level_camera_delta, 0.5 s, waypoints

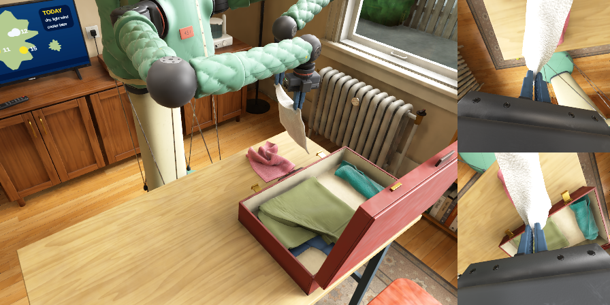R 250 616 1027, 0 100 0, 97 0 24, 5. L 204 618 1217, 0 100 0, -97 0 -23, 5. Base. Camera 939, 0 63 78, 100 -1 0

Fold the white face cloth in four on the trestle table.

R495498499500500499502 L495498499500500499502 B415487360
